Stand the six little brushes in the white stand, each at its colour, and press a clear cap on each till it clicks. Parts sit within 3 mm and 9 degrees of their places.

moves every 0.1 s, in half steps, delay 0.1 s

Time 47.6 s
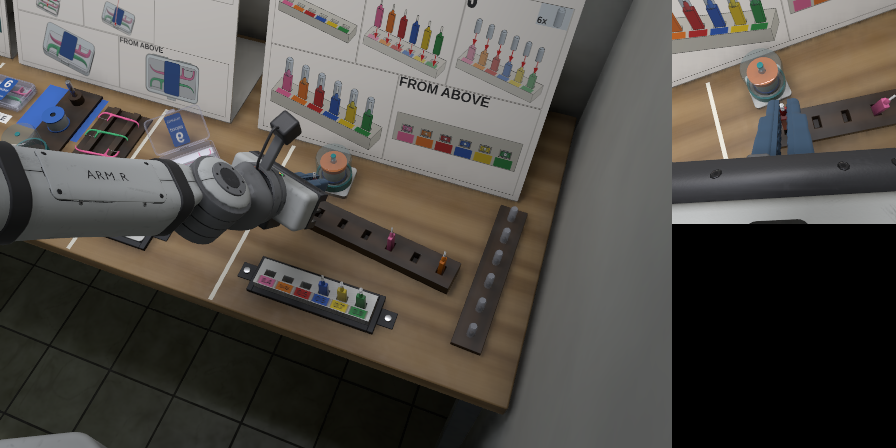C558 R491666367547570554573504432005e413566286

R482486475499540508500
R480492474499540508500
R480500472498540506500
R480502472498540506500
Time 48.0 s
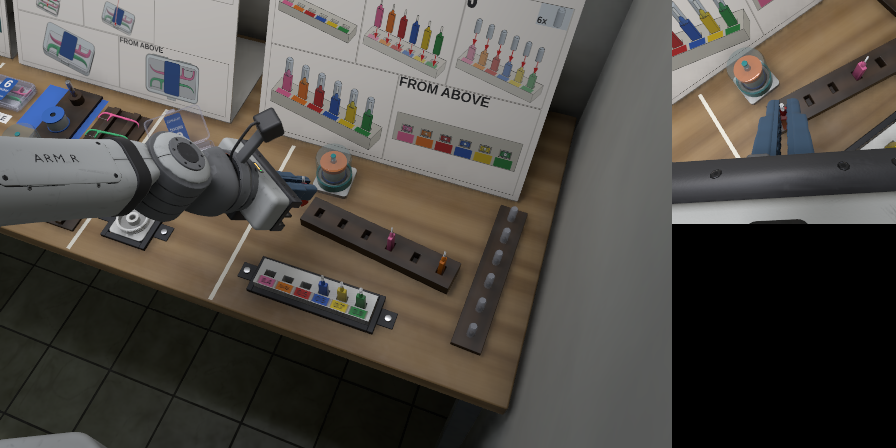C558 R487665362557573538551506414005e407564283

R480504472498540506500
R482506471500540504500
R483508469498540502500
R483510469498540502500
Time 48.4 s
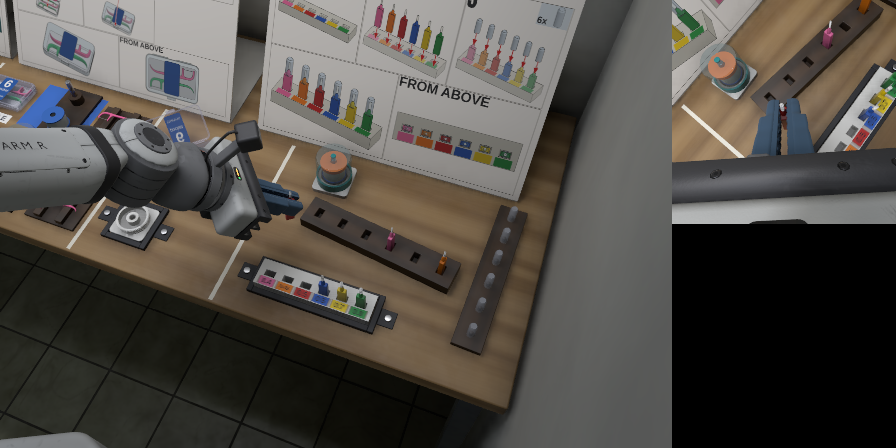C558 R484666357563574523528507404005e405564283

R485512469498540500500
R487514469498542498500
R489514469496542498500
R489516469496540496500
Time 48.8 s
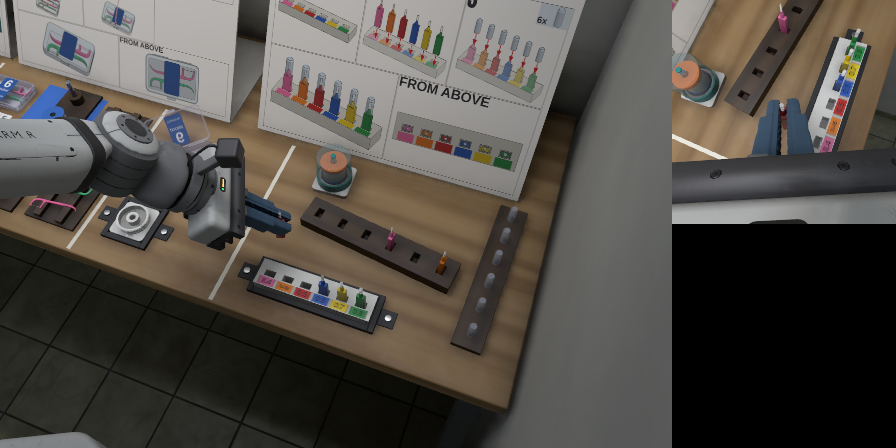C558 R481668350567574503499505400005e405565287

R491518469494538494500
R493520468493538493500
R496520470493538491500
R496518472493536491500
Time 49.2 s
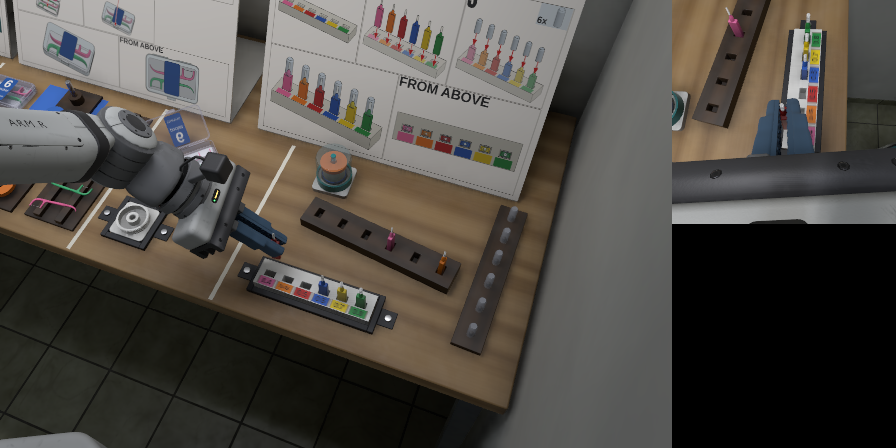C558 R479672343569570479470501405005e408567294

R499512482494522494500
R499506492498508498500
hold
R500498500500500500500
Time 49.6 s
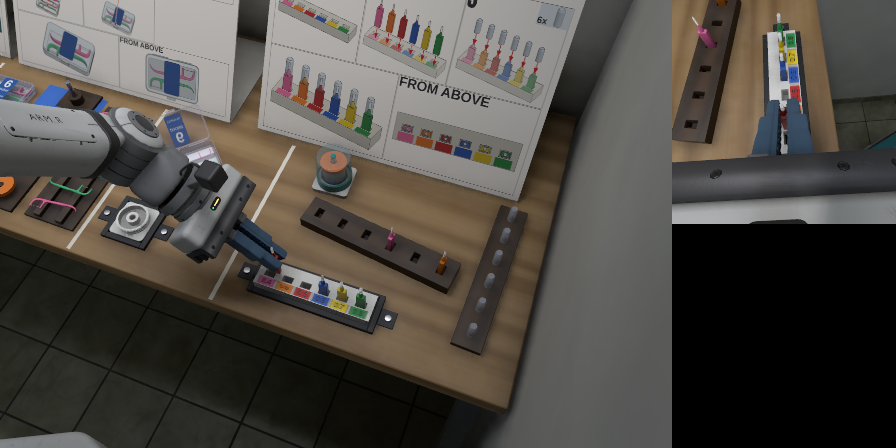C558 R479673341568568474464500407005e409568298

hold
R500500500
R512502495
R531502487
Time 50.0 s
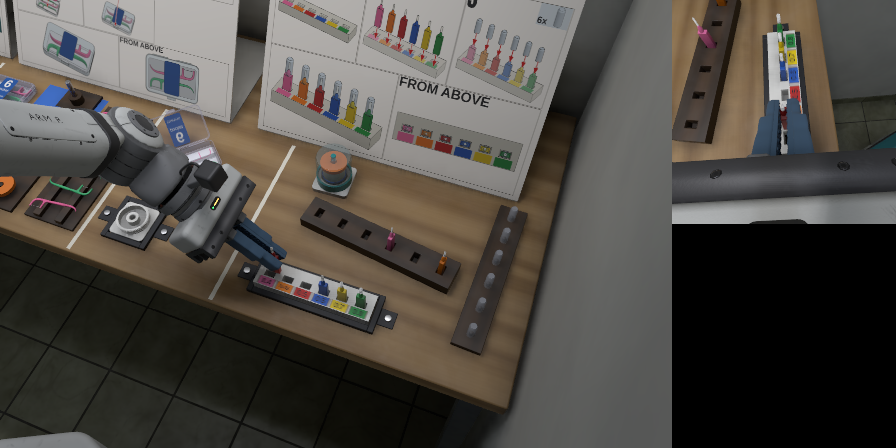C558 R481674341568568473464500407005e409568298

R545506482
R545508482
R533510487
R518512495
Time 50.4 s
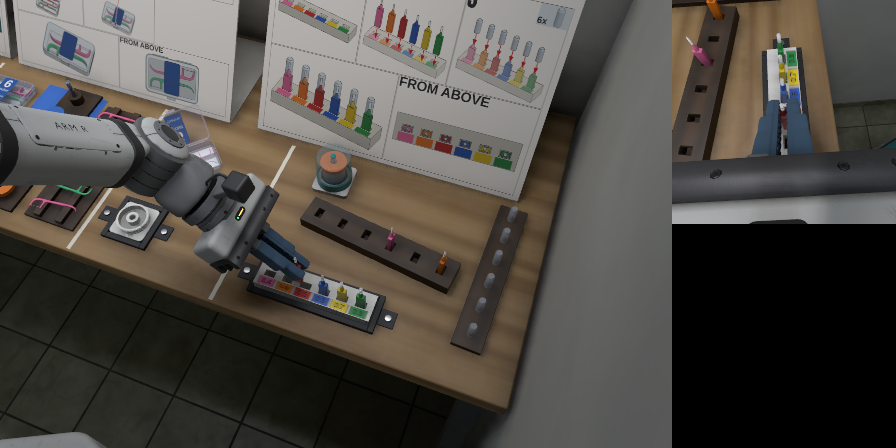C558 R488675338568568473464500407005e413569298

R504514498
R498518500
R500520500
R500520500
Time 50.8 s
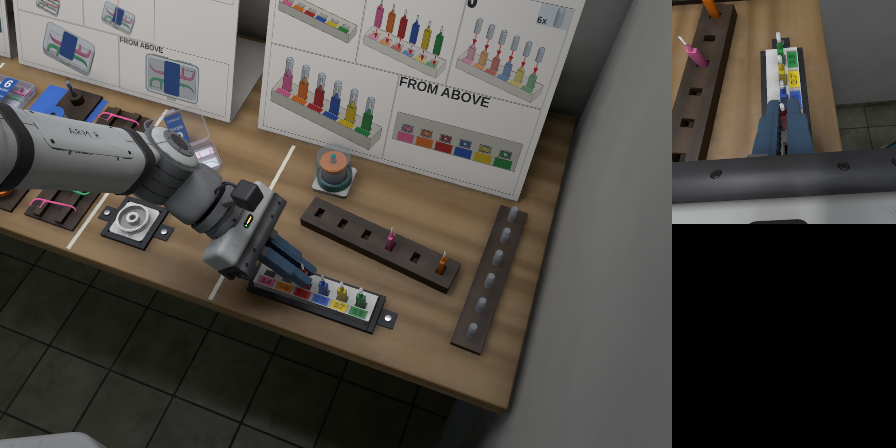C558 R489679338568568473464500407005e415570300

R500518500
R500514500
R500508500
hold
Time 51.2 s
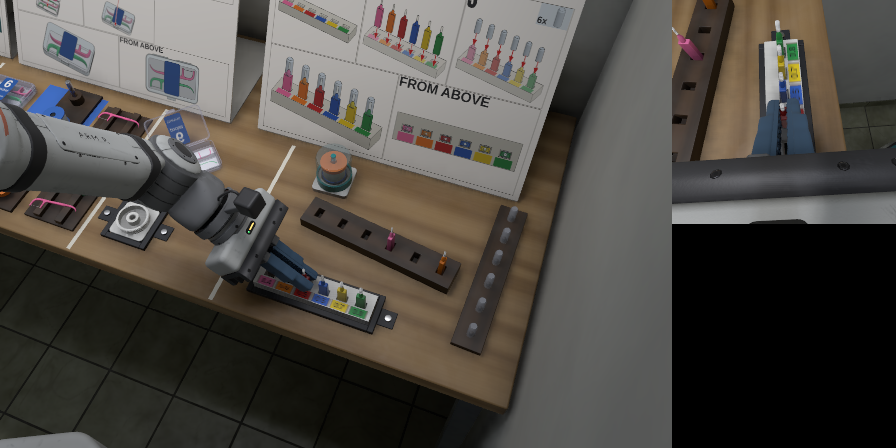C558 R489681338568568474464500407005e416571302

hold
R500502500500500500510
R500502500500500500509
hold
R500500500
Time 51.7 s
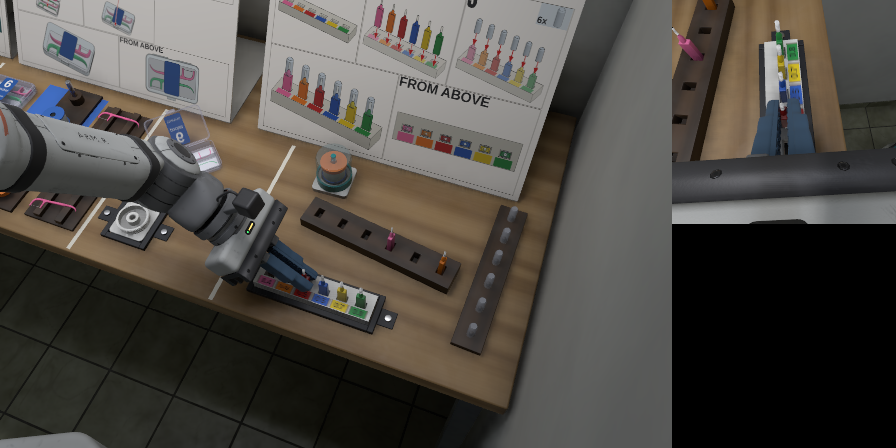C558 R489681338569568473464500407014e416571302

hold
R500498500
hold
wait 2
R484480505
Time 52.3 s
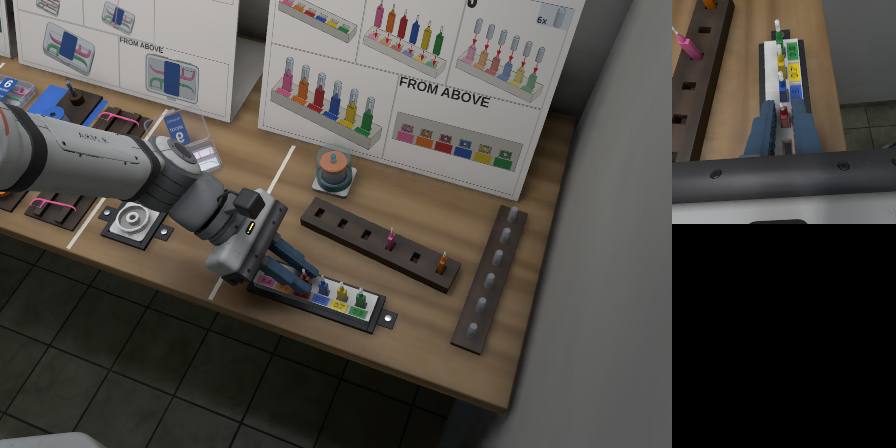C558 R489681338568568473464500407014e416571302

R469462513500500500510
R473450514502494502500
R495452512504486502500
R523460508508476503500
